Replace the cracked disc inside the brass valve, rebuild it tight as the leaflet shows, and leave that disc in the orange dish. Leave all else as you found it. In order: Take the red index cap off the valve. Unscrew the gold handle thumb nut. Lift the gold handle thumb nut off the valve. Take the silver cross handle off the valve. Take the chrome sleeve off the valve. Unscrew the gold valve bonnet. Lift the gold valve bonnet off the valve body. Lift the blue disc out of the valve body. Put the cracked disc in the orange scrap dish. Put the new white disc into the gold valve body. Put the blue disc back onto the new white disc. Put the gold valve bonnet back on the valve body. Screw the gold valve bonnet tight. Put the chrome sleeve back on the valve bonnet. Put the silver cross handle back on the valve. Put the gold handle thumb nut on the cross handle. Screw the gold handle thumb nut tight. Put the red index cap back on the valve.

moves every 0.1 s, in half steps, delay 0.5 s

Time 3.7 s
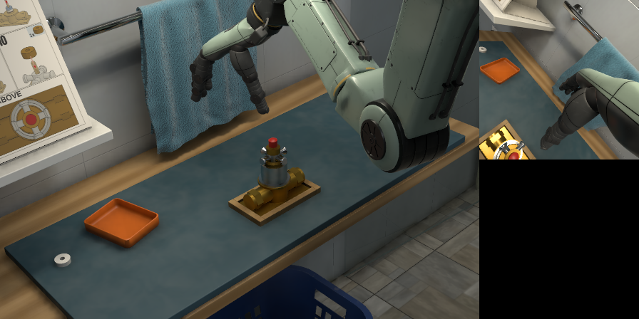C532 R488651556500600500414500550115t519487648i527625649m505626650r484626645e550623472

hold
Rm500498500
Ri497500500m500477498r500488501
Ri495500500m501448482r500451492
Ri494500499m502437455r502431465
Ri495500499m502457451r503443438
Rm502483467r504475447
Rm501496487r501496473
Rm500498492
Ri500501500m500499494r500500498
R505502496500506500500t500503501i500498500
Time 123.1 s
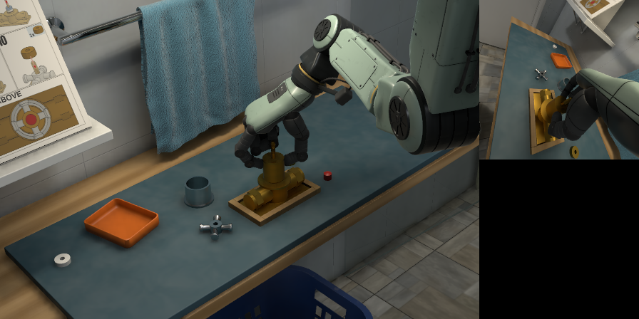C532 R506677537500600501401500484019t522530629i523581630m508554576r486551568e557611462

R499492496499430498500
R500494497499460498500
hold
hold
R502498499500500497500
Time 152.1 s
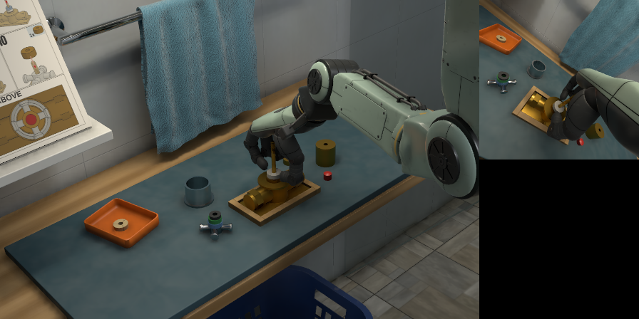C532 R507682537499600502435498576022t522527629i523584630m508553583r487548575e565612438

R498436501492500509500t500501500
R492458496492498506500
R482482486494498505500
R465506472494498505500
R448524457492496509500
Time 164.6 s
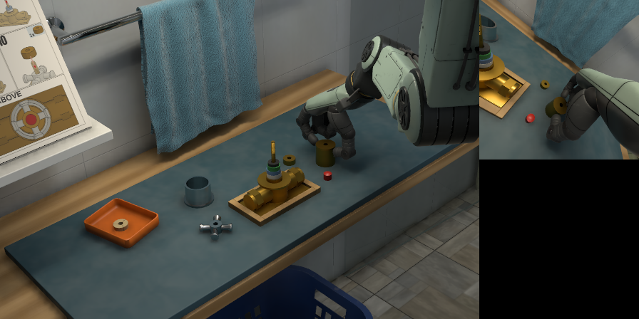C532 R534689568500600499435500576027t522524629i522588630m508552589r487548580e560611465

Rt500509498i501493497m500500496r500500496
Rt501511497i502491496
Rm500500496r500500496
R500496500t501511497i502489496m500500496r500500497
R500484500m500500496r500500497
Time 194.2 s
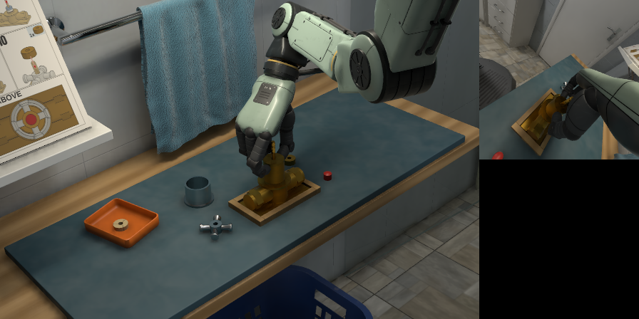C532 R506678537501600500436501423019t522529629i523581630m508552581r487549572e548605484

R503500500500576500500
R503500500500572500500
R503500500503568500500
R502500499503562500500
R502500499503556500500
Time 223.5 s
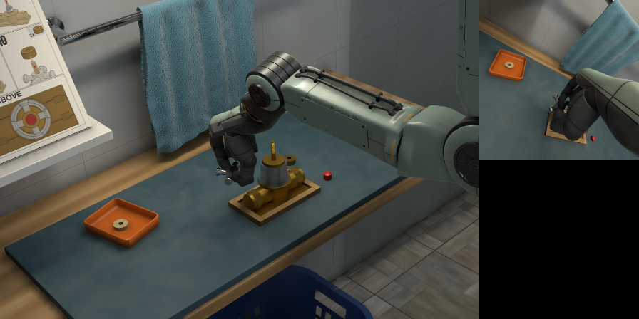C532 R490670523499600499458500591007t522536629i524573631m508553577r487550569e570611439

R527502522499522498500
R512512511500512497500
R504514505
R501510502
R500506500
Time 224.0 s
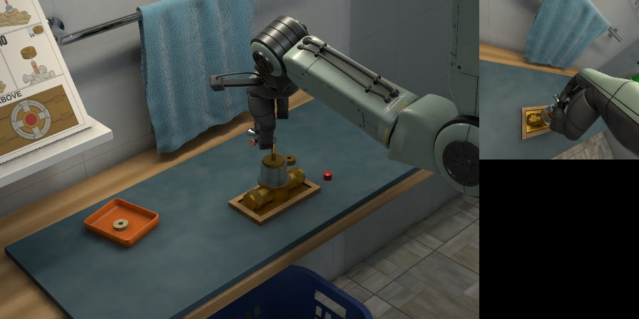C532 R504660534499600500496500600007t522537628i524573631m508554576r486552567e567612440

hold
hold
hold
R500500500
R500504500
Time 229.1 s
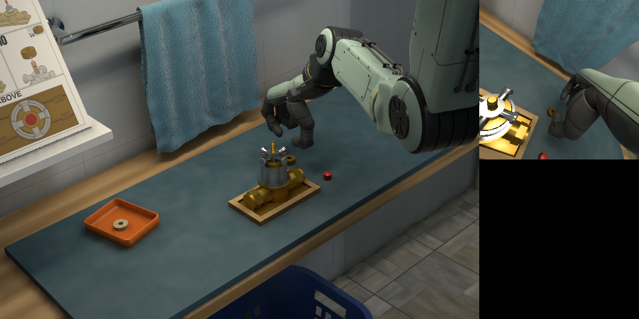C532 R515681566500600499441501581019t522530628i523583630m508552590r487548580e557611462

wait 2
R500510500
R500524500
R500536500
R500540500
R500534500
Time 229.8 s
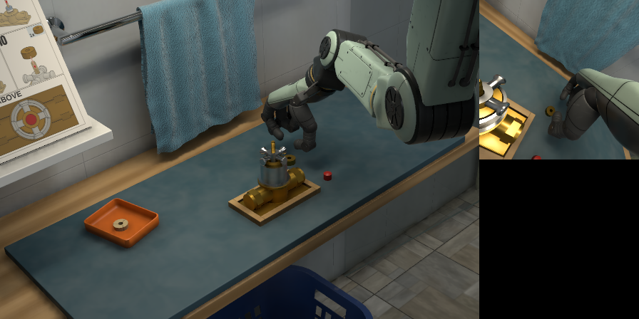C532 R516685569500600500435500576019t522530628i523583630m508552590r487548580e557610467

R500524500t500501500i500499500
R500514500t500504500i500495500
R500508500t500504500
Rt500504500i501495500
Ri501495500
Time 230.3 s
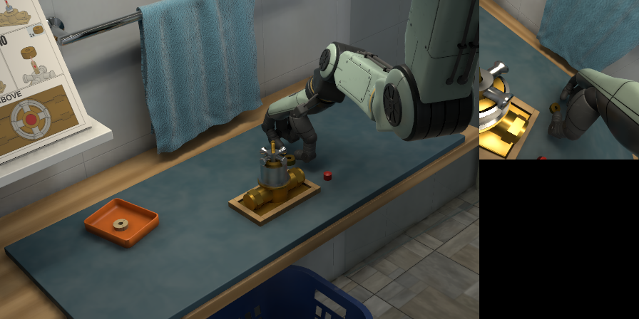C532 R516692569500600500435501576019t522530628i523583630m508552590r487548580e556610469

hold
Rt500502500i500496501
Rt500498500i499500500
Rt500501499i500498499m500500499r500500499
Rt501504498i501496498m500499496r500500496
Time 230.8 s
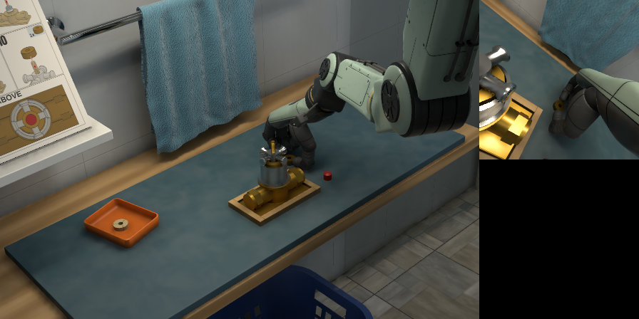C532 R516696569500600500435500576013t522534629i523579630m508552590r487548580e556609470

Rt501506498i501494498
R500498500m500500496r500500496
R499486498t500506498i501493498m500500496r500500497
R499470498500496500500m500500496r500500497
R497456490500486500500t500506498m500500496r500501497
R495446481500476500500i501493497m500500496r500501497
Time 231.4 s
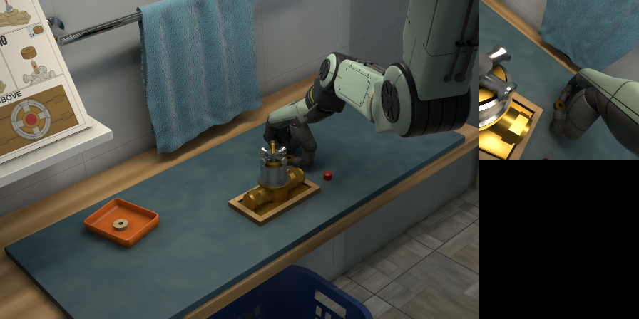C532 R516696569500600500435500576009t522535628i524575630m508552588r487548578e556609470

R492444473498464501500m500500496r500501497
R490444467498454501500
R487450464498448501500m500501498r500501497
R486454463497448500500
R487456462497446500500
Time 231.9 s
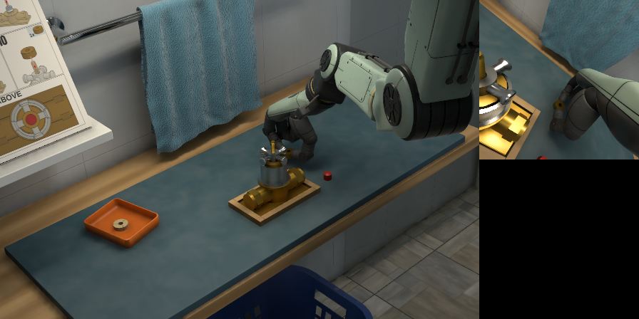C532 R516690568500600500432500573008t522536628i524574630m508552581r487549573e557610468

R486458460497446500500m500501499r500502499
R486460460497446500500
R486462460498444501500
R486466460498444501500
R485468458497444500500
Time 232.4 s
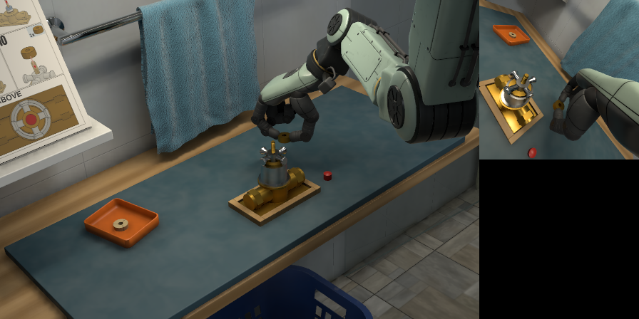C532 R513676559500600501408500539008t522536628i524574630m508553577r487550568e557610467

R485472458497444500500
R486476460497446500500
R490486467497456500500
R493496475497466500500
R496504485497474500500
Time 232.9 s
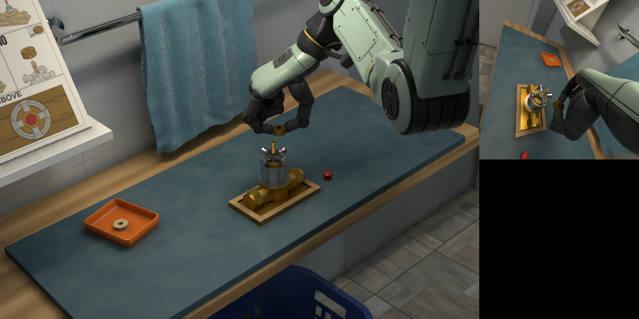C532 R509665547500600501401500487009t522536628i524574630m508554576r487552567e556609472

R498508497499478498500
R497510500499478498500
R499508498500478500500
R500506500500484500500
R500502500500490500500
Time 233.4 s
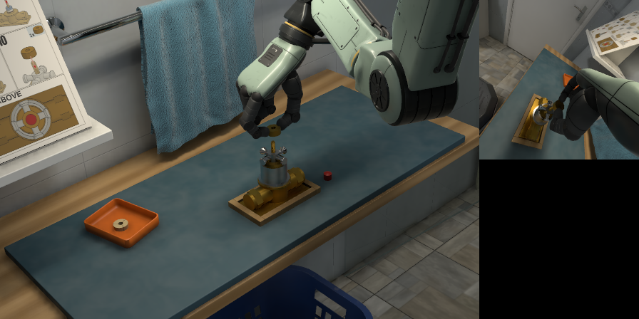C532 R506660538500600501416500445009t522536628i524574630m508554576r487552567e553608476

hold
hold
hold
R500502500
R498504501
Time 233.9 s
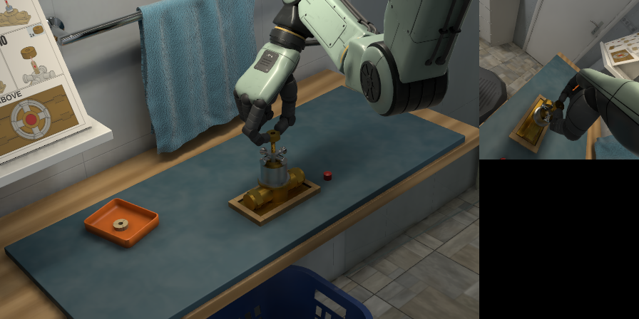C532 R506662537500600500429500430009t522536628i524574630m508554576r487552567e550606480

R498506501
R500508500
R500508500
R500508500
R500508500
R500508500
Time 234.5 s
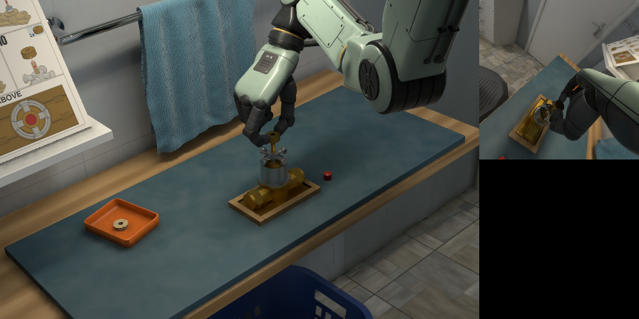C532 R506663537500600500430500429009t522536628i524574630m508554576r487552567e550606481

hold
hold
hold
R500512500t501509497i502490496
R500522500500504500500t501510496i502490495
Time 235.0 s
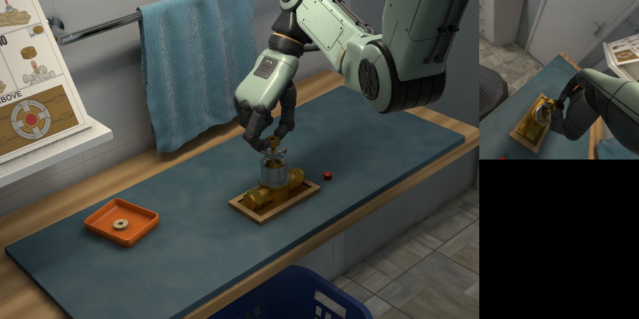C532 R506665537500600500430500429009t522536628i524574630m508554576r487552567e550606481

R500514500500520500500t501511496i502489495
R503504500500538500500
R503504500500556500500
R503504500500570500500
R503504500500574500500
R503504500502576499500
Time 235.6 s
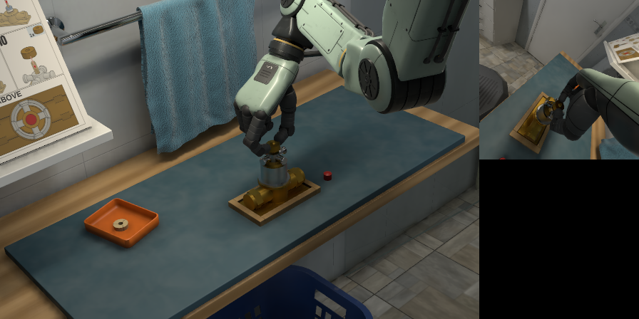C532 R506668537500600500429500429009t522536628i524574630m508554576r487552567e550606481

R503504498502576499500
R503504498502576499500
R503504498502572499500
R503504498502570499500
R502504496500564500500
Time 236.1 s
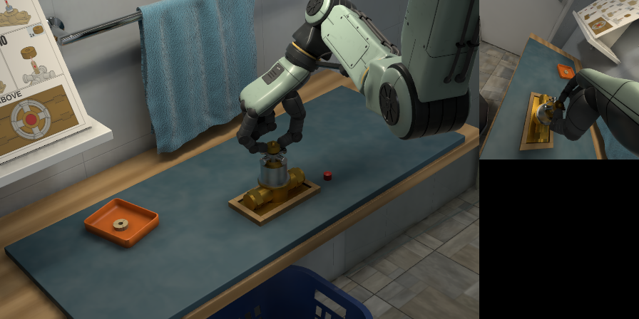C532 R506668538500600499403500476009t522536628i524574630m508554576r487552567e556610467

R502504496503558500500
R502504496502554499500
R502504496500552500500
R500504497500550500500
R500504497502548499500
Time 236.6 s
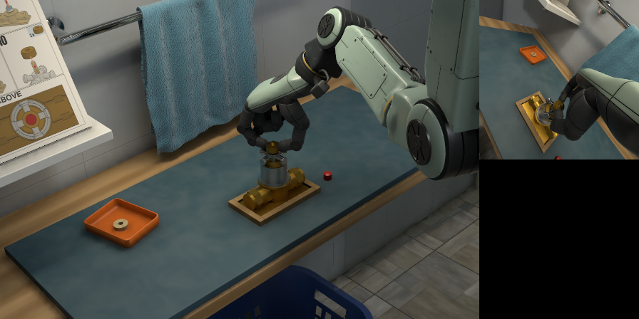C532 R507668538500600499411501545009t522536629i524574630m508554576r487552567e561612447

R499504496500548497500
R499504496499548498500
R499504496500548500500
R499504496500550500500
R499504496499552498500
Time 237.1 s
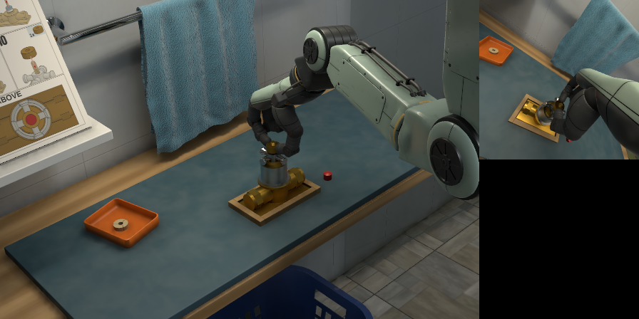C532 R508668537499600500441500580009t522536628i524574630m508554576r487552567e566612438

R499504496499554498500
R499504496499558498500
R499504496497562500500
R499504496497568500500
R498504494499572498500
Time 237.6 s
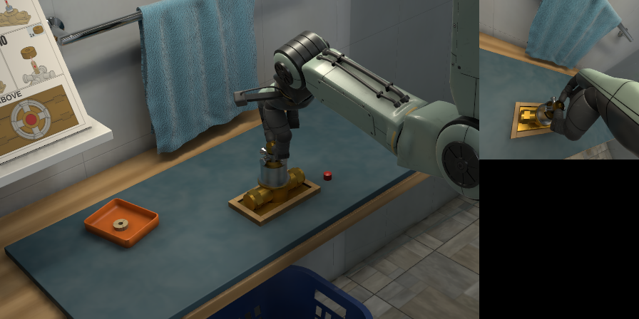C532 R508668537499600501487499599009t521536628i524574630m508554576r487552567e568611438

R498504494499574498500
R496504495497576500500t503510496
R498504497497560500500t501505498i501495498
R498504497497532500500t499500500i500500501
R499504498t499499500i500501500
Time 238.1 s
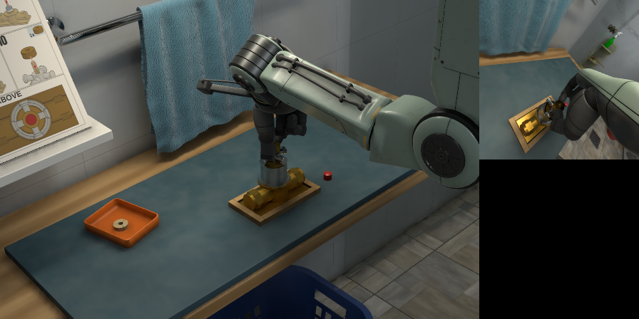C532 R508668536499600501544500590009t522536628i524574630m508554576r487552567e561612447

R500504500499496498500
R500502500499480498500t500498500i500501500
R500500500499466498500t500498500i500501500
R501500502500450500500t500494500i499506500m500500501r500499501
R501500502501436502500i499508500m500499506r500498506
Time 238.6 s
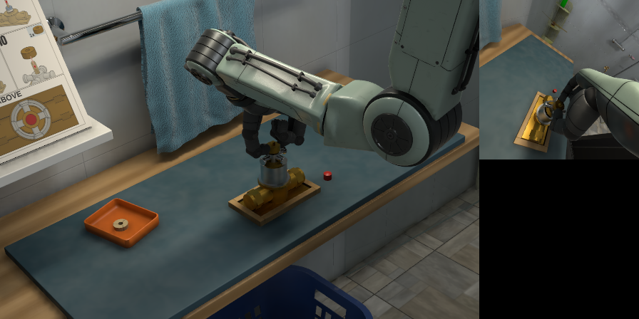C532 R508669536499600501585500553009t522536628i524575630m508554576r487552567e549611458

R501500502501428502500t500497500i499506500m500498509r500497508
R501498502501428502500i500501500m500499509r500497508
R501498502501432502500m500500507r500499506
R501500502501438502500r500500504
R500500503501442502500
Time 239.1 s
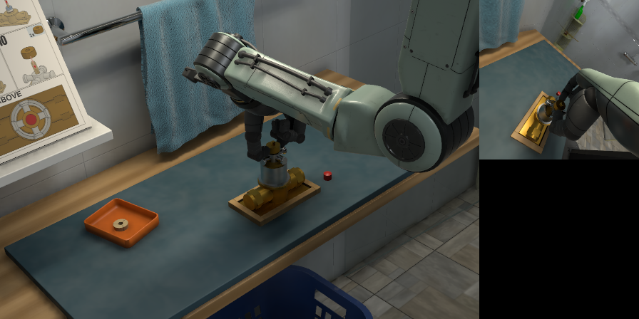C532 R508669536500600500569500572015t522532628i523578630m508554576r487552567e554612454

R500500503501446502500m500500501
R501498502501450502500r500500501
R501498502501452502500
R500498503501454502500
R500500503500454500500
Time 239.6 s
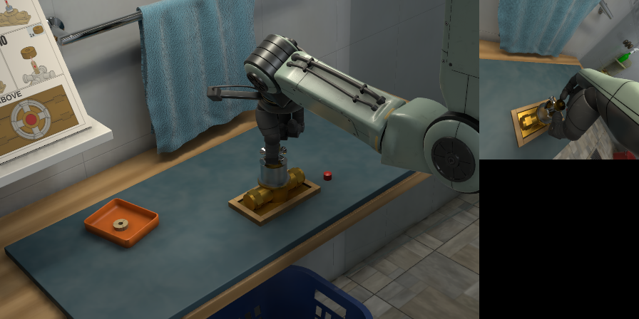C532 R508669536500600499511501599019t522529628i523583630m508552588r487548578e566612442

R498502501500452500500
R498500501498452501500
R498500501498452501500
R500500503500450500500
R500500500500446500500
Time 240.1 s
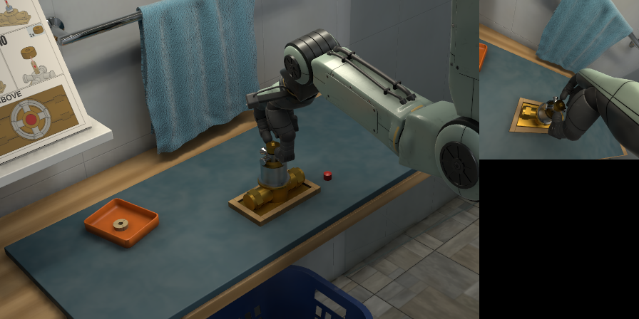C532 R508669537500600500463500593019t522529628i523583630m508552589r487549580e567611437

R498498501500442500500
R498500501498438501500
R498500501497430500500
R498500501499426498500
R497500500499426498500
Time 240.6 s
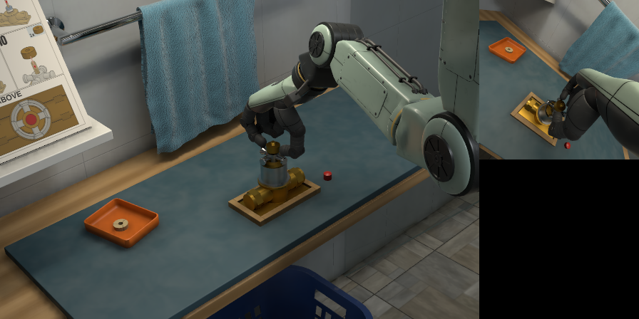C532 R507669537500600500425500566019t522529628i523583630m508552589r487549580e563612441

R497500500499426498500
R497500500497426500500
R499500498496426498500t501503500i500498500
R499498498498424497500t500505500i500495500
R499498498499432498500t500504500
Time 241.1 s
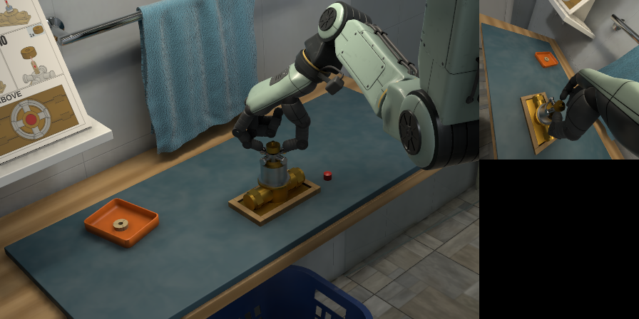C532 R507669537500600501400500509019t522529628i523583630m508552589r487549580e559612456

R499500498499452498500t500503500i500495500
R499500498499472498500i500495500
Rt500502500i500495500
Rt500499500i500499500
Rt501504498i501496498m500500498r500500498
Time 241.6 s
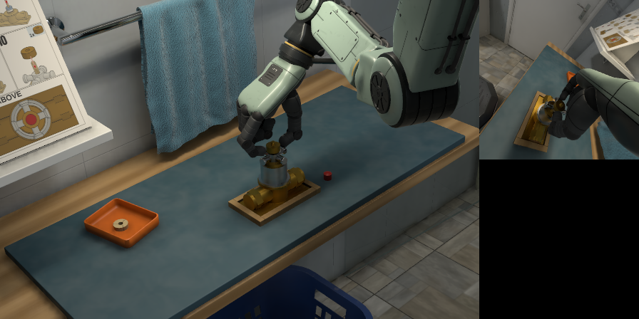C532 R506669537499600501419500441016t522532629i523581630m508552589r487549580e552607477

Rt501508497i502492496m500500496r500500496
R500500500499508498500t501510496i502491495
R502500499499526498500m500500496r500500496
R503500500502544499500t501511496i502490496m500500496r500500497
R503498500503562500500i501490496m500500496r500500497
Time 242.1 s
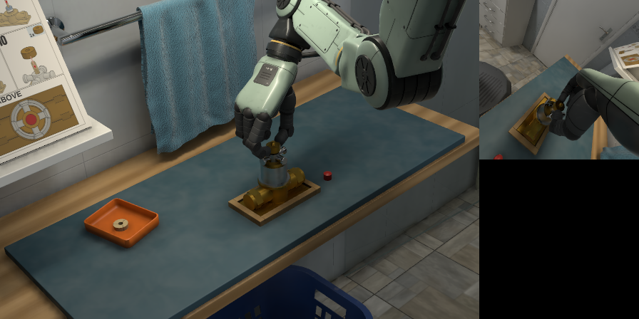C532 R506668537499600500436500423011t522533629i523576631m508552589r487549580e549605483

R503498500501574502500m500500496r500501497
R503500500500576500500
R503500500500576500500m500500496r500501497
R503500500501578502500
R503500500503576500500m500501498r500501497
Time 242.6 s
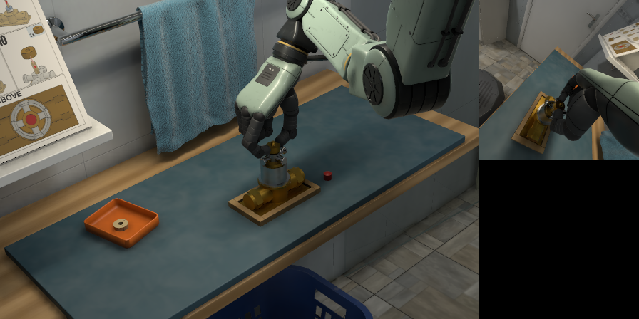C532 R506669537501600500419501441008t522536628i525574630m508552582r487549574e551607479

R502500499502572499500
R502500499502570499500
R502500499503564500500
R502500499503558500500
R502500499503556500500
